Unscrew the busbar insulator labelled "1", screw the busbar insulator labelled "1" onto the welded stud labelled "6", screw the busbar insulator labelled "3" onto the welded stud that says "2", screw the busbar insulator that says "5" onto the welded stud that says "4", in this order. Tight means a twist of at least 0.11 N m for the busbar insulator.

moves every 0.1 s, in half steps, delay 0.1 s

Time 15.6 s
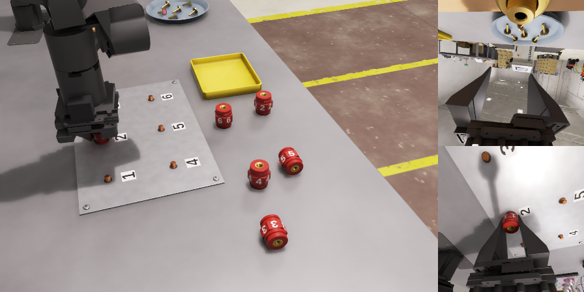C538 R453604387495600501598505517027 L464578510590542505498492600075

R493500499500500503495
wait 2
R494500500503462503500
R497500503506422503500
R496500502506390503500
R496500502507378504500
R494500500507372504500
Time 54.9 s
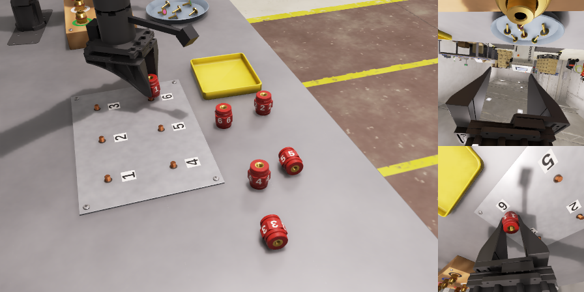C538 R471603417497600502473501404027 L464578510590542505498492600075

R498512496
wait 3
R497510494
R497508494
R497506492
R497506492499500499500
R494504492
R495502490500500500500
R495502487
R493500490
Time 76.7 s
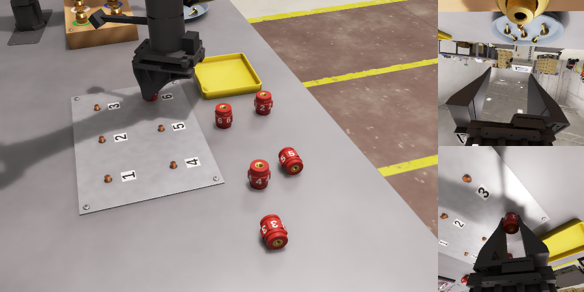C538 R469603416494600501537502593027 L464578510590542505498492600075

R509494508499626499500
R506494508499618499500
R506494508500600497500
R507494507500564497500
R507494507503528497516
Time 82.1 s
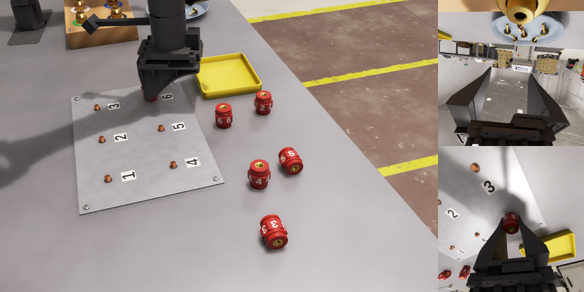C538 R470603416494600501515500599027 L464578510590542505498492600075

R505494510499630499500
R506494508499630499500
R506494508499616499500
R505494510499598499500
R506492508501564499500
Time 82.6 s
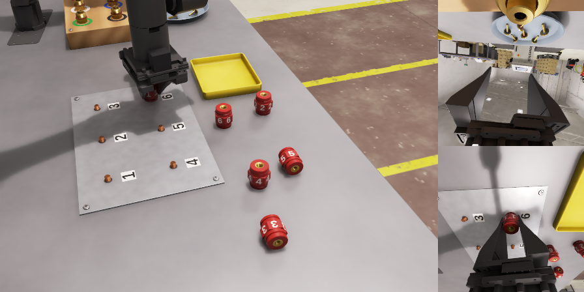C538 R469604417494600501593505537027 L464578510590542505498492600075

R507492507503530497516
hold
hold
hold
R503492506506494497500
R503494506506464497500
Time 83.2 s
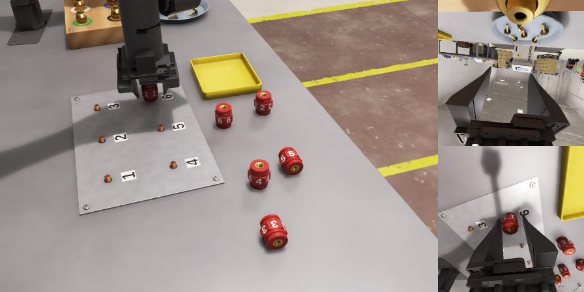C538 R470604417494600501598506518043 L464578510590542505498492600075

R504498504506426500500
R507500504507396498500
R506504500507380498500
R501504499506374500500
R503504500506374500500
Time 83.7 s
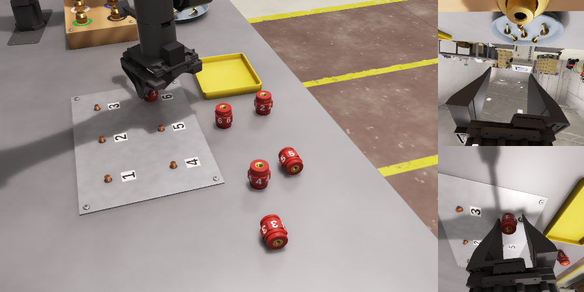C538 R470603417495600502567502574043 L464578510590542505498492600075

R501502501506372500500
R500502503507370498500
R500504503507370498500
R501504501506370500500
R500504500506372500500
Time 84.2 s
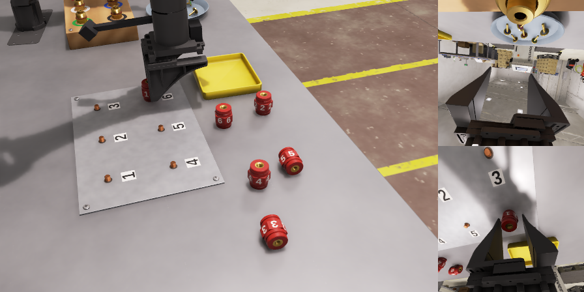C538 R470603417495600502465496593043 L464578510590542505498492600075

R500502500507372498500
R500500503506372497500
R499496501507372495500
R499492501508372497500
R501490501510372495500
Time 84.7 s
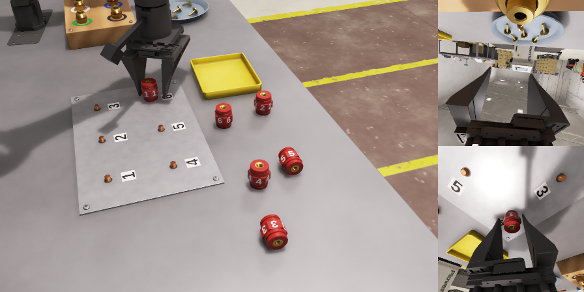C538 R471604417494600500401494511043 L464578510590542505498492600075

R502492504510372495500
R499496504508372497500
R496498504507384498500
R497498503506402497500
R497496503504438498500
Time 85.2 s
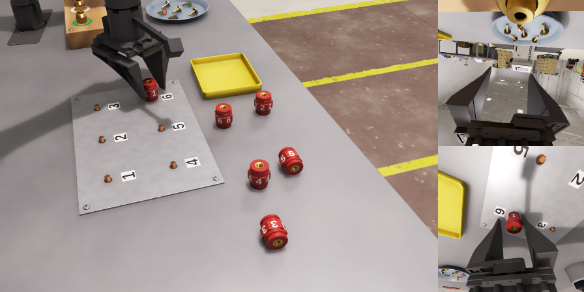C538 R471604417495600501443498418043 L464578510590542505498492600075

R497494503504472498480
R497494503501494499500
hold
R499496499
hold
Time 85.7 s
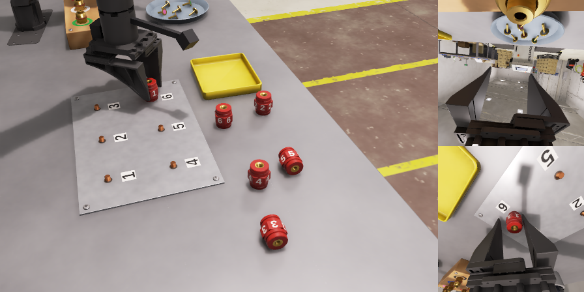C538 R471604417495600501467499405043 L464578510590542505498492600075

hold
hold
hold
R505498510501536499495
R506502511499576499500
R507502510496608499500
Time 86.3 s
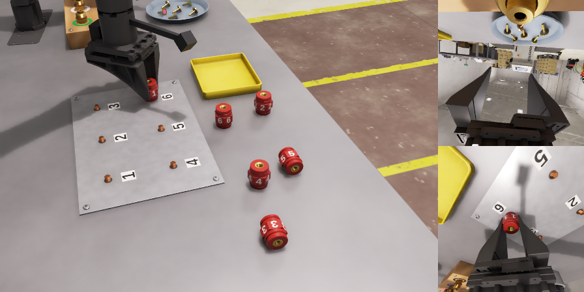C538 R470604416494600499460497408027 L464578510590542505498492600075

R507502507496620499500
R506502508496626499500
R505502510496626499500
R505502510496626499500
R505504510497626500500
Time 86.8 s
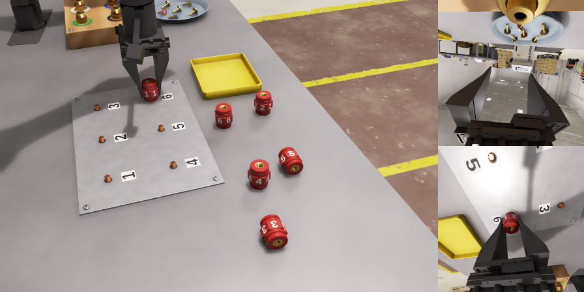C538 R470604415494600499401494486027 L464578510590542505498492600075

R505504510497628500500
R506502511497630500500
R506500511497628500500
R505498510499628499500
R506496511499628499500
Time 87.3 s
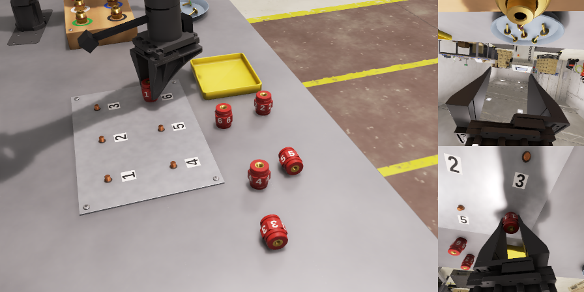C538 R470603416494600500442496582027 L464578510590542505498492600075

R506494511500628497500
R506494511500628497500
R508494512500630497500
R506496511497630497500
R506496511497628497500
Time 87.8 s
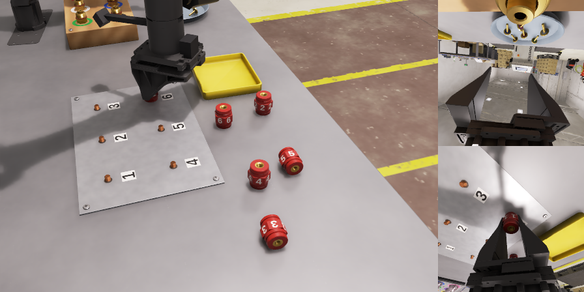C538 R469603416494600501546502589027 L464578510590542505498492600075

R506498511499618499500
R505496510500598497500
R505496510501562499500
R505496510503528497516
hold
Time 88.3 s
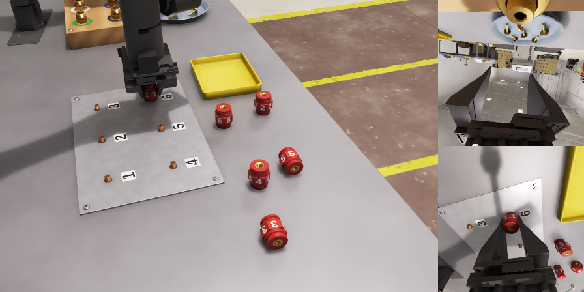C538 R469604417494600501597506521027 L464578510590542505498492600075

hold
hold
R500494503504494498500
R502498504504464498500
R500500506504426498500
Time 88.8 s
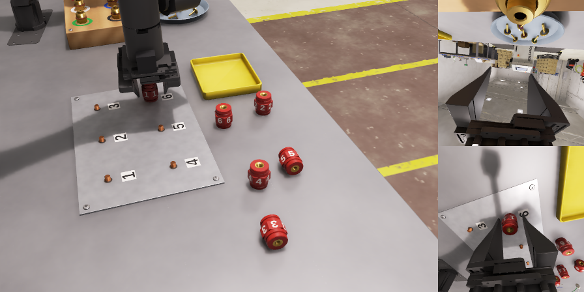C538 R470604417495600502597505522043 L464578510590542505498492600075

R506500505506396500500
R507502501507382498500
R504504498507376498500
R504504498507372498500
R503502500507370498500
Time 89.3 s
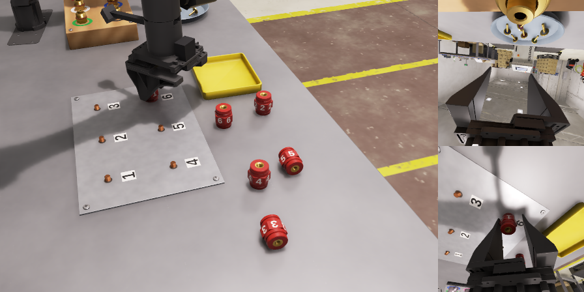C538 R470603418495600502550501586043 L464578510590542505498492600075

R501502501506370500500
R500504503506372500500
R501504501506370500500
R499502499507372498500
R500502500507372498500
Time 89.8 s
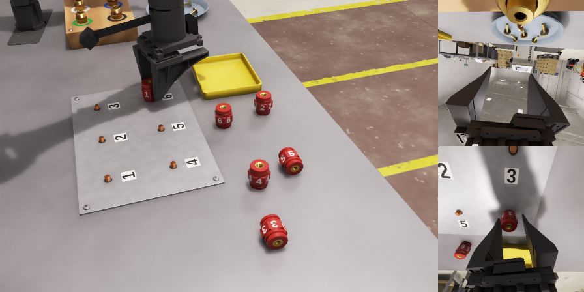C538 R470603417494600501436495577043 L464578510590542505498492600075

R501500501507370495500
R499496501507370495500
R499494501507372495500
R500492503510372495500
R502494504510372495500
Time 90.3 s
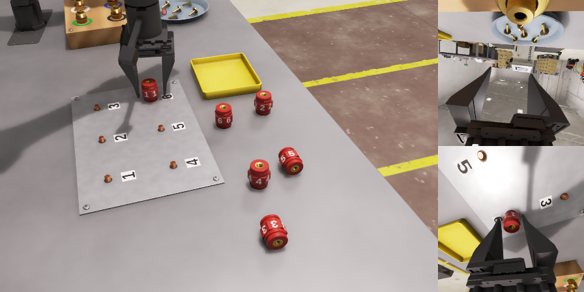C538 R470604417495600501403495478043 L464578510590542505498492600075

R500496503508374497500
R497498503506384497500
R496498502506402497500
R499496501504438498500
R499494501503474497480
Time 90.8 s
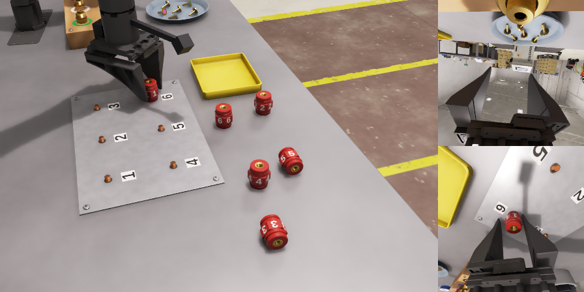C538 R470604417495600501457499410043 L464578510590542505498492600075

hold
hold
R507494510
R507494510506498497500
R507494510506498497495
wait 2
R507498510501536499500
R507500507499576499500
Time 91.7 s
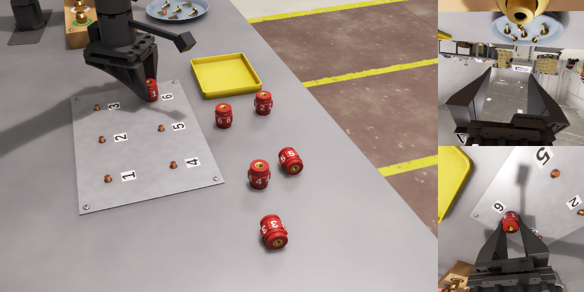C538 R469605416494600499467497406027 L464578510590542505498492600075

R510500504496608499500
R509500505494620500500
R507500504494628500500
R507500504494630500500
R506500505494628500500
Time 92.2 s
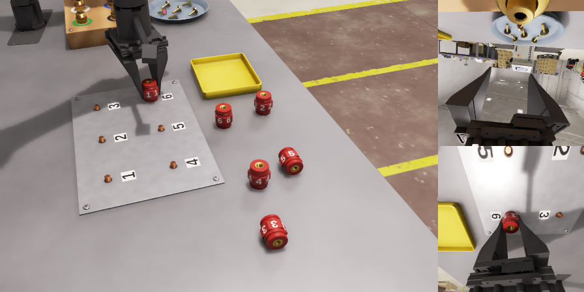C538 R470604416494600499407494464027 L464578510590542505498492600075

R504500504494628500500
R503500506494628500500
R503500506494628500500
R500496506497628500500
R500492506497628500500
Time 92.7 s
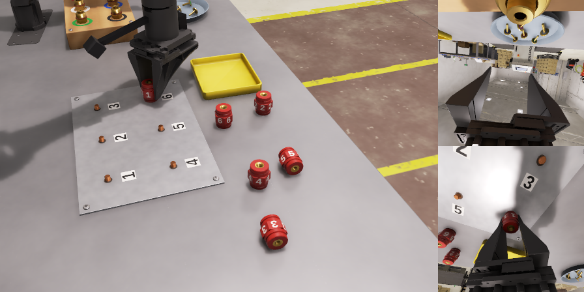C538 R470604416494600500426496567027 L464578510590542505498492600075

R499492507497628500500
R499492507499630499500
R500492508499630499500
R500492508499630499500
R502492510497630500500
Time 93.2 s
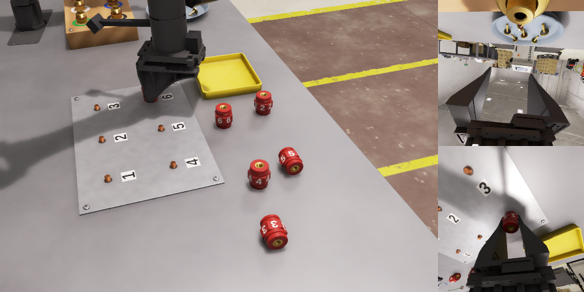C538 R470604416494600501525501597027 L464578510590542505498492600075

R502492510499628499500
R503492511499618499500
R503492511501602499500
R503492511503564497500
R506492511504528496516
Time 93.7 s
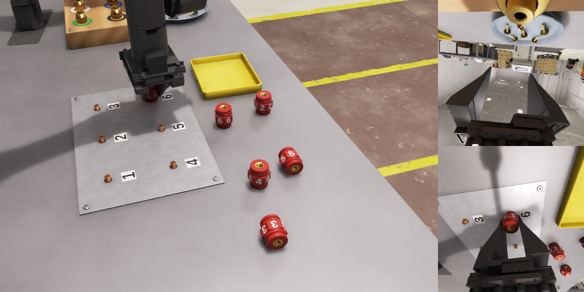C538 R469604416494600500595506530027 L464578510590542505498492600075

R506490511506506497500
hold
hold
R503492508504494496500
R505494507506464497500
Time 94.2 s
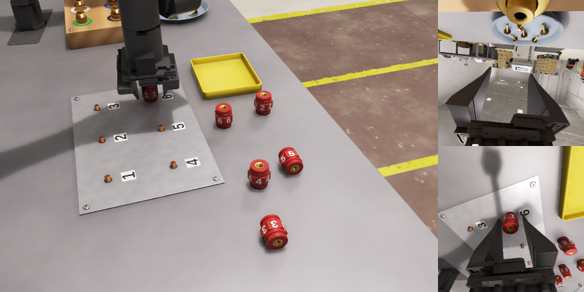C538 R469604416494600501598506518043 L464578510590542505498492600075

R506498505507426498500
R506500505507394498500
R504502501506380500500
R500504500506374500500
R500504500506372500500
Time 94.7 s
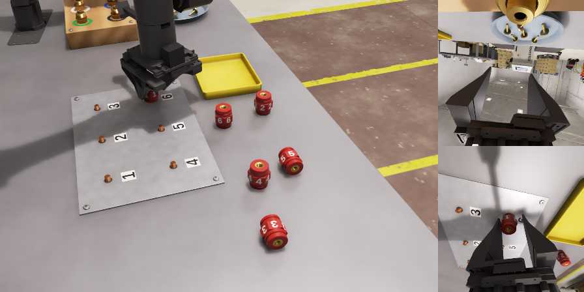C538 R470603417495600502568502574043 L464578510590542505498492600075

R499504501506372500500
R499502501506370500500
R501504501507370498500
R503504500507372498500
R503504500506372500500
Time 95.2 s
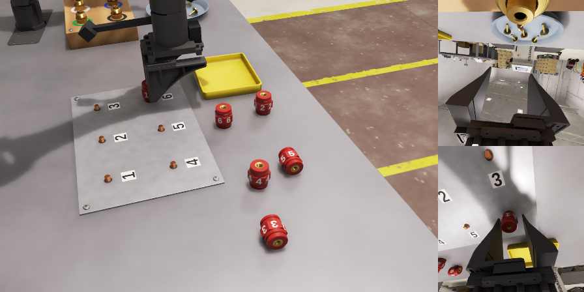C538 R470603417494600501465497593043 L464578510590542505498492600075

R500502500506372500500
R500500503506372497500
R500496503507370495500
R499494501508370497500
R501492501508372497500
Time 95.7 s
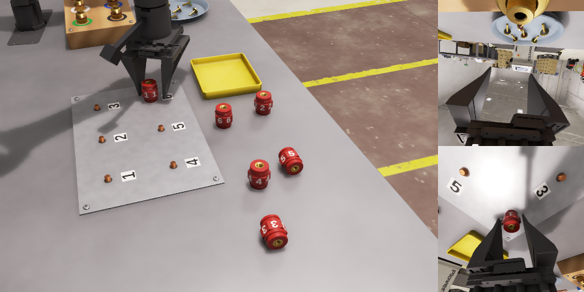C538 R470604417495600501401495511043 L464578510590542505498492600075

R502494504508372497500
R499496504508374497500
R497498503508384497500
R497496500506402497500
R497496503504438498500
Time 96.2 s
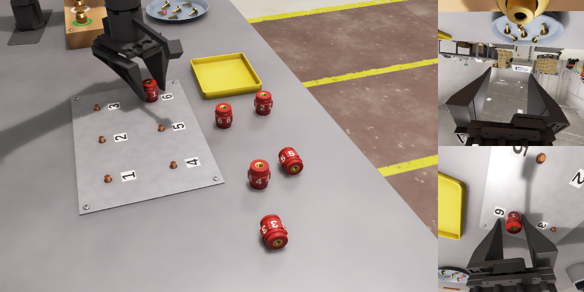C538 R471605417495600501442498418043 L464578510590542505498492600075

R497496503501474499480
R499496501
R506494505506498497500
hold
hold
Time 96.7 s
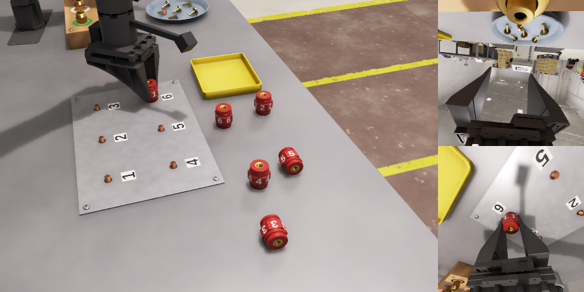C538 R470605416494600499467497406027 L464578510590542505498492600075

R505494510506498497495
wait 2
R505498510503532497500
R505502513500566497500
R507502510497596500500
R506502508497612500500
R505500510496618499500
